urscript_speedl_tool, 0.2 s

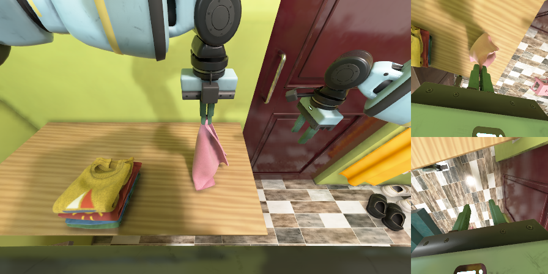R 314 335 314, -1 100 -1, 1 1 100, 42. L 2 238 279, -4 100 0, 100 4 9, 4. Base. Head 0 48. Camera 496, 0 74 67, 100 0 0

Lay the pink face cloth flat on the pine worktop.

speedl(in_tool([0.058, -0.023, 0.009, -0.04, 0.28, 0.11]), a=5) # right
rq_move(190) # right
speedl(in_tool([0.000, 0.000, 0.000, 0.00, 0.00, 0.00]), a=5) # left
rq_move(246) # left
set_base([0.000, 0.000, 0.00])
set_head([0.00, 0.00])
